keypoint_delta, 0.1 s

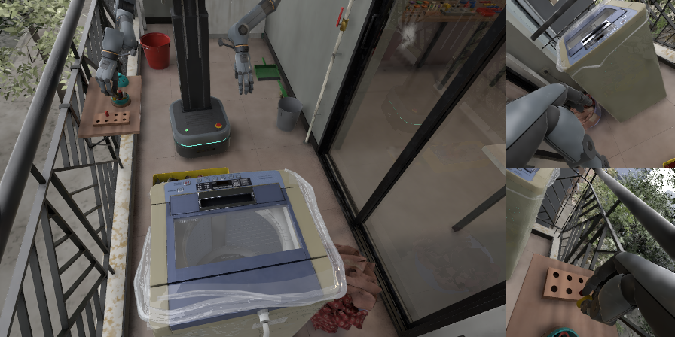R -542 848 1080, -2 100 -8, -25 -8 -96, 5, tips 17 36 123, 24 58 125, 6 56 124, -14 42 57. L 11 824 1176, 0 100 0, -29 0 96, 96, tips 17 13 122, 29 -106 123, 6 -107 125, -18 -107 121. Base. Camera 1770, 7 77 63, 100 -9 0

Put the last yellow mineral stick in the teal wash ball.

R511501541500500496500501506t501511497i499493498m500495498r500500500 L500500500 B500500500
